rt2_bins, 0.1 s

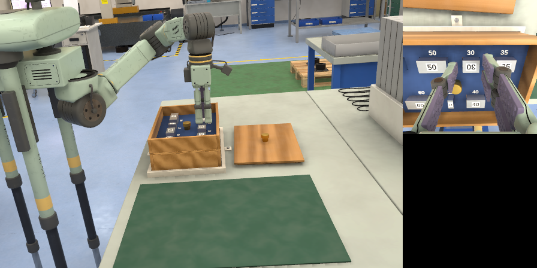R 603 -86 978, -2 -2 -100, 0 -100 2, 37. Base. Camera 654 -1160 1357, -5 92 -38, 100 3 -8

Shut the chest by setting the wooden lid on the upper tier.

0 144 131 132 129 127 126 177 128 128 128
